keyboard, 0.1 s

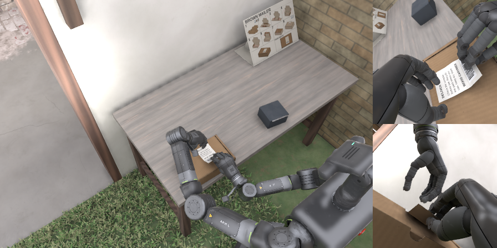R 92 1274 702, -51 47 72, -27 -88 38, 0, tips 16 41 123, 21 52 125, 4 51 124, -12 49 120, -27 50 109. L 18 1244 742, 0 100 1, -79 0 -61, 35, tips 15 -22 124, 21 -72 125, 4 -72 125, -12 -72 122, -28 -75 109. Base. Camera 2153, -3 81 58, 100 3 0

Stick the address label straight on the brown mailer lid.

L> d9 f8 w4 x1
